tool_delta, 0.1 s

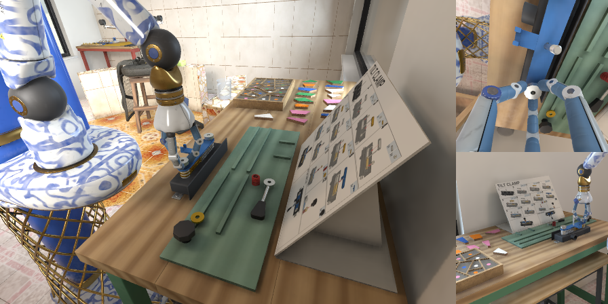R -132 315 492, 0 100 0, 81 0 -58, 23, tips 0 -18 146, 18 9 146, -17 12 147. Base. Camera 1246, -3 52 85, 100 6 0

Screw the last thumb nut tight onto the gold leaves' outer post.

R500500500500500556485t500509496i486494494m514489493 B500500500
